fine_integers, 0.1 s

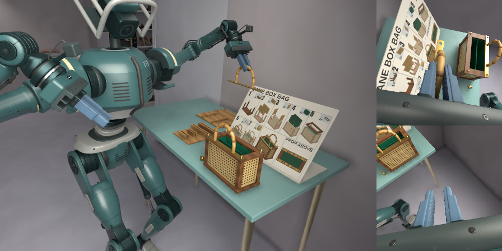R 353 -276 1118, 50 50 -71, 71 -70 1, 17. L 366 403 1150, 63 -24 -73, -36 -93 0, 12. Base. Camera 809 -547 1321, -57 72 -40, 78 63 2
35261,-27606,111834,-24599,-10380,-10152,1656,36562,40337,114974,27641,-5126,10824,1162,0,0,0

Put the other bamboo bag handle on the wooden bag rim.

35255,-27611,111838,-24589,-10381,-10154,1656,39116,36005,114170,27594,-5118,10865,42,11,-6,2
